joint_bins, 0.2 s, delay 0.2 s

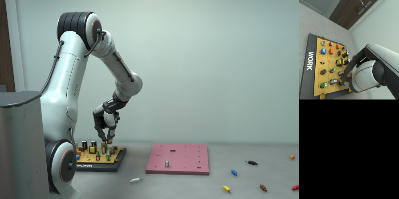R joints 9 30 94 40 49 -118, 721 27 106, 15 -4 -99, 54 84 5, 0, tips 31 52 177, 30 84 178, 8 57 91, -14 53 84, -30 54 77. Torso joints 488. Base. Camera -658 -344 593, 96 14 -23, 13 -99 -3

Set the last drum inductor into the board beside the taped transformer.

119 130 133 139 117 128 0 128 128 128 128 128 128 128 128 128 128 128 128 128 128 128 128 128 128 128
